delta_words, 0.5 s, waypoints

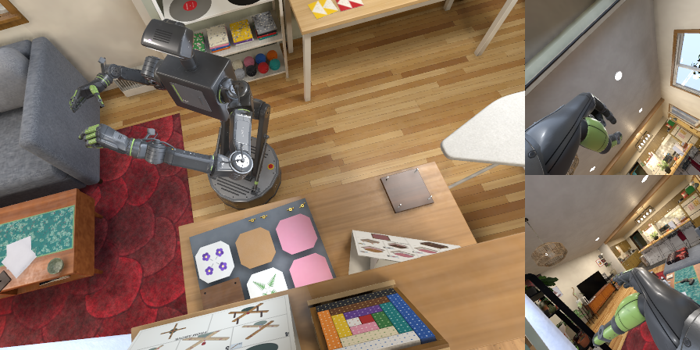R -909 1016 825, 22 8 -97, -92 -32 -24, 96, tips 15 -12 123, 21 106 124, 4 106 125, -13 107 122, -28 104 102. L -693 807 514, -98 11 -14, 15 93 -32, 8, tips 15 -30 124, 15 -62 126, 6 -44 75, -10 -40 66, -21 -39 60. Base. Camera 2226, -12 91 40, 99 14 0

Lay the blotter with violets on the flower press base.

R right 0 tipaway 0 L left 7 down 197 near 56 tipnear 37 ccw 4 tipright 34 open 1t500500500i500499500m500500499r500500500l500500500 B500500500
